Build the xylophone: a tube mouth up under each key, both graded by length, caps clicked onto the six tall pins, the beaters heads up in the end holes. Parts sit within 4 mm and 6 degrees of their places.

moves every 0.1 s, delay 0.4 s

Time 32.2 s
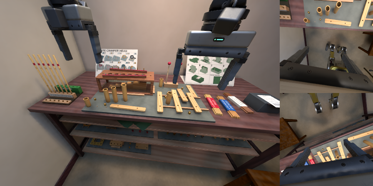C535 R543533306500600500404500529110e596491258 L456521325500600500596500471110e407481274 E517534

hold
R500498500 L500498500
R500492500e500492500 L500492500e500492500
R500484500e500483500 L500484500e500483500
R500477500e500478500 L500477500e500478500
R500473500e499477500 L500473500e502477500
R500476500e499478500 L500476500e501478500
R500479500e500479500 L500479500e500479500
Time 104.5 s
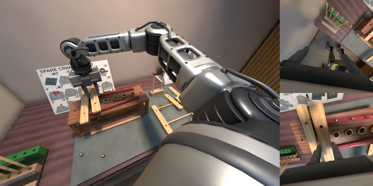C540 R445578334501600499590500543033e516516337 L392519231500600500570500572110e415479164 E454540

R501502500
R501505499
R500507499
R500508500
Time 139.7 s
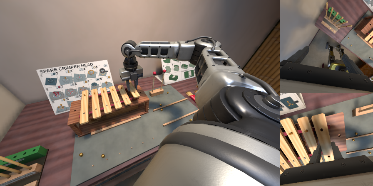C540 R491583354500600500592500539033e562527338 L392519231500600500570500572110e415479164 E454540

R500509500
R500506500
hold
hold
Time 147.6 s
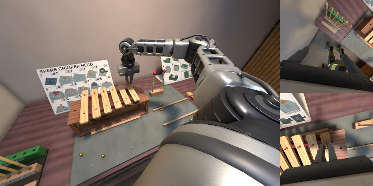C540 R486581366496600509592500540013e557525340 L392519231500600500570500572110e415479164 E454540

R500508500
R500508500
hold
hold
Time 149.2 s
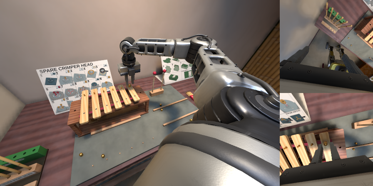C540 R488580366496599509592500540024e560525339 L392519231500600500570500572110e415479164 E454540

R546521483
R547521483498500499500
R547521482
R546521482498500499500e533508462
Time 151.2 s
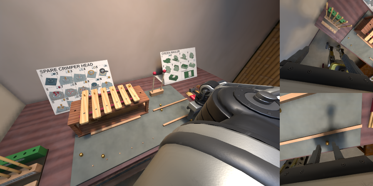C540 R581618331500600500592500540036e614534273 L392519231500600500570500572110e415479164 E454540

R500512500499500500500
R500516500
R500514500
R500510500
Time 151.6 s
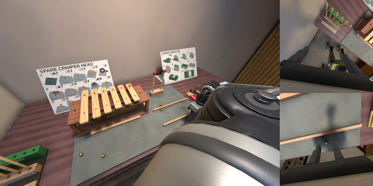C540 R581618330500600500592500540036e614534273 L392518231500600500570500572110e415479164 E454540

hold
hold
hold
R500500499500500500464
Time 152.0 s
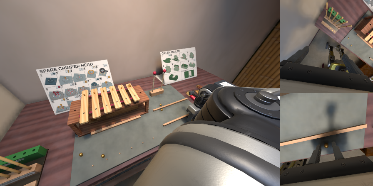C540 R581623330500600499592500540036e613535275 L392518231500600500570500572110e415478164 E454540

hold
hold
hold
hold
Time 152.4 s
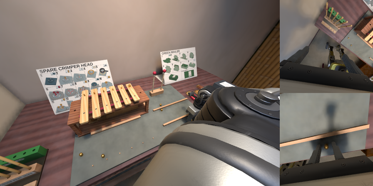C540 R581625330500600499592500540036e613535276 L392518231500600500570500572110e415478164 E454540

hold
R497491501
R491481502e500499498
R476476504
R462476506
R455475507
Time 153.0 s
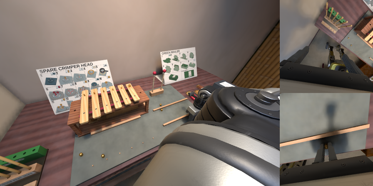C540 R581625330500600500592500540013e613535276 L392518231500600500570500572110e415479164 E454540

R454475507e493503531
R454475507e491507533
R454474507
R453474507
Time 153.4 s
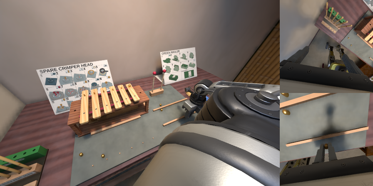C540 R574617332500600500592500540013e613535279 L392519231500600500570500572110e415479164 E454540

R453475507
R454476508
R454476509
R453476509
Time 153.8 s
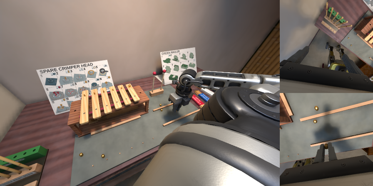C540 R552605335500600500592500540013e609536294 L392519231500600500570500572110e415479164 E454540

R452477510
R452480512
R452482514
R452484516
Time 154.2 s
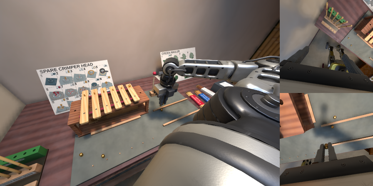C540 R531594338500600500592500540013e598534313 L392519231500600500570500572110e415479164 E454540

R452487519e453487525
R453491522e452488521
R453495525e452491517
R454499526e453493513
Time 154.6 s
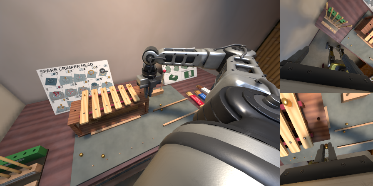C540 R511585343500600499592500540013e581530329 L392519231500600500570500572110e415479164 E454540

R457500526
R466503521
R476505515
R488504509
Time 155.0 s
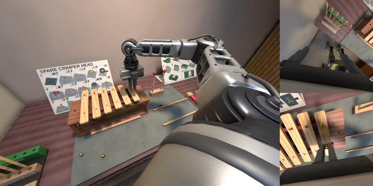C540 R490580353500600499592500540013e560525339 L392519231500600500570500572110e415479164 E454540

hold
hold
hold
R501502500
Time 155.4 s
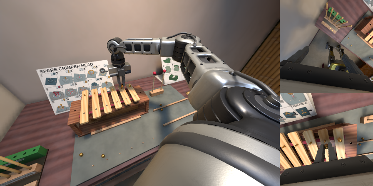C540 R475581361500600499592500540013e544524342 L392519231500600500570500572110e415479164 E454540

R501504500
R501506500
R500507500
R500508500
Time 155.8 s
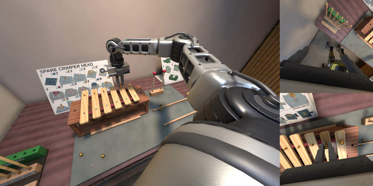C540 R474582362500600500592500540013e543524342 L392519231500600500570500572110e415479164 E454540

R500508500
hold
hold
hold
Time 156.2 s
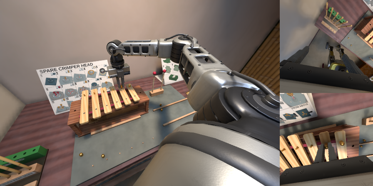C540 R474584362500600500592500540013e543525342 L392519231500600500570500572110e415479164 E454540

R500502500500500500511
hold
hold
hold
R501492500
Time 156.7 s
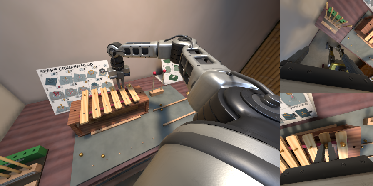C540 R474586362500600500592500540013e543526342 L392519231500600500570500572110e415479164 E454540

R502480500
R511473500500501500500
R526473499
R540481500500502500512
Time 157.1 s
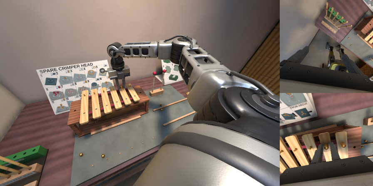C540 R474586362500600500592500540024e543526342 L392519231500600500570500572110e415479164 E454540

R547492500500503500500
R550502500499503499500
R551507500499503499500
R550509500500503500500
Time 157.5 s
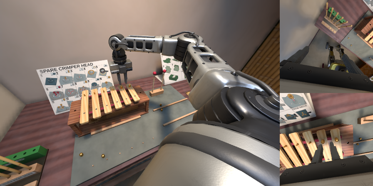C540 R479576362500600500592500539024e549523341 L392519231500600500570500572110e415479164 E454540

R550512499500503500500
R549516499500503500500
R547520500500503499500
R544525500500503499500
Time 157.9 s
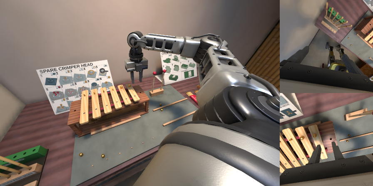C540 R500576362500600499594500535036e568526336 L392519231500600500570500572110e415479164 E454540

R540530500500503500500
R535535500500503500500
R528541500500503500500
R519546500500503500500
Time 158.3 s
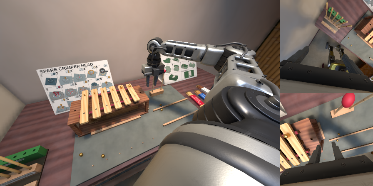C540 R522582362500600500595500531036e585530327 L392519231500600500570500572110e415479164 E454540

R510548500500503500500
R504543500
R501534500500501500500
R500522500
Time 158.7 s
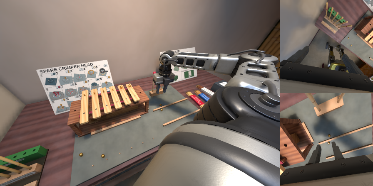C540 R536595362500600500596500527036e594533318 L392519231500600500570500572110e415479164 E454540

R500509500
hold
hold
hold
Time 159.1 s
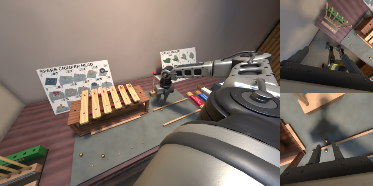C540 R540616362500600499597500523036e592533320 L392519231500600500570500572110e415479164 E454540

R500507500
R500515500
R500517500500500499500
R499513500
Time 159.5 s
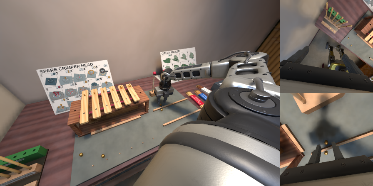C540 R540618362500600499597500523036e591533321 L392519231500600500570500572110e415479164 E454540

R500507500
hold
R500500500
R500500500501500500464
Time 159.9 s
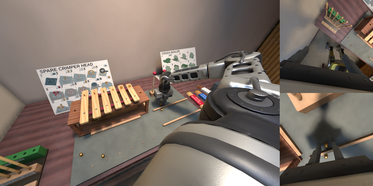C540 R540624362500600499597500523036e589534323 L392519231500600500570500572110e415479164 E454540

hold
hold
hold
hold
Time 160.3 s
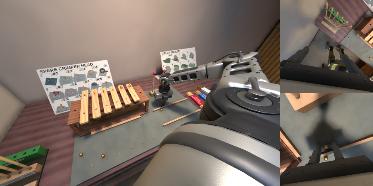C540 R540625362500600500597500523035e589534323 L392519231500600500570500572110e415479164 E454540

hold
R499488500
R498476499
R493463497
R487454495499499500500
R478453493499497500500
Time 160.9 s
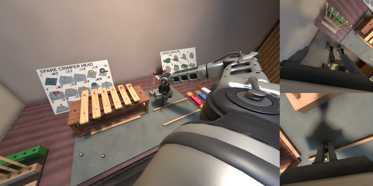C540 R540625362501600500597499523013e589534323 L392519231500600500570500572110e415479164 E454540

R470457490
R463461488500497500500
R459465487500497500500
R457468489500497500500
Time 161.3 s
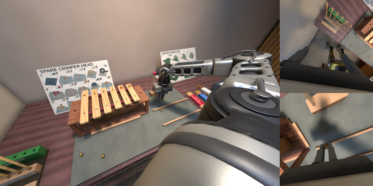C540 R537610361500600500597500524013e592533320 L392519231500600500570500572110e415479164 E454540

R455470491500497500500
R453472493499496500500e463490523 Le500500500
R451476495499496500500
R449481499500497500500
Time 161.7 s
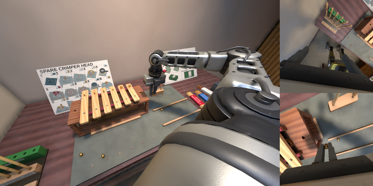C540 R522593356500600501596500528013e587532325 L392519231500600500570500572110e415479164 E454540

R447487502500497500500
R446492505500497501500
R446497508501497501500
R446500510
